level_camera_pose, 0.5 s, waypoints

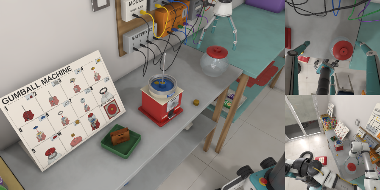R 353 594 1030, 1 100 4, 91 -2 41, 175, tips 0 -95 200, 83 48 199, -83 48 199. Base. Camera 802, 0 68 74, 100 0 0
R588648507501600504591498541175t500500500i500500500m500500500 B500500500

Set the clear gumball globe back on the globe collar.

R598658518500600500599500513175 B500499500
